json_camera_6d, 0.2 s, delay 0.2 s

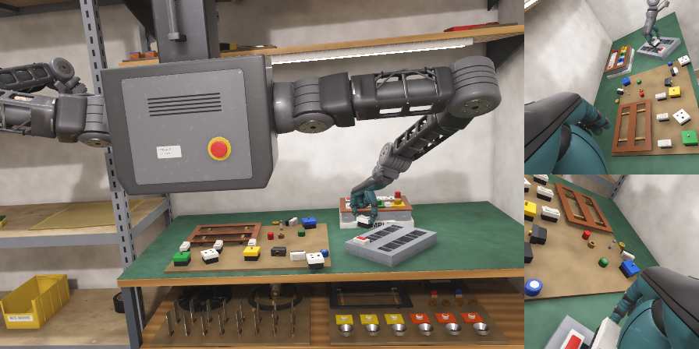R 312 131 1321, 8 97 22, -63 -12 77, 26, tips 15 18 124, 15 72 125, 6 46 62, -10 43 55. L -477 -117 1315, 8 97 22, -91 16 -38, 96, tips 15 12 123, 21 -106 124, 4 -106 125, -13 -107 122. Base. Camera 538, -8 -97 -21
{"right": {"position": [0.312, 0.131, 1.321], "rotation": [-0.775, 0.200, -0.600, -0.627, -0.125, 0.769], "gripper": 0.026, "thumb": [0.015, 0.018, 0.124], "index": [0.015, 0.072, 0.125], "middle": [0.006, 0.046, 0.062], "ring": [-0.010, 0.043, 0.055]}, "left": {"position": [-0.477, -0.117, 1.315], "rotation": [0.403, 0.171, -0.899, -0.912, 0.156, -0.379], "gripper": 0.096, "thumb": [0.015, 0.012, 0.123], "index": [0.021, -0.106, 0.124], "middle": [0.004, -0.106, 0.125], "ring": [-0.013, -0.107, 0.122]}, "base": [0.000, 0.000, 0.000]}

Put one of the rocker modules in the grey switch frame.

{"right": {"position": [0.318, 0.152, 1.324], "rotation": [-0.769, 0.201, -0.607, -0.634, -0.121, 0.764], "gripper": 0.011, "thumb": [0.016, 0.039, 0.120], "index": [0.018, 0.052, 0.120], "middle": [0.007, 0.046, 0.062], "ring": [-0.010, 0.043, 0.055]}, "left": {"position": [-0.477, -0.117, 1.315], "rotation": [0.402, 0.172, -0.899, -0.912, 0.155, -0.379], "gripper": 0.096, "thumb": [0.015, 0.012, 0.123], "index": [0.021, -0.106, 0.124], "middle": [0.004, -0.106, 0.125], "ring": [-0.013, -0.107, 0.122]}, "base": [0.000, 0.000, 0.000]}
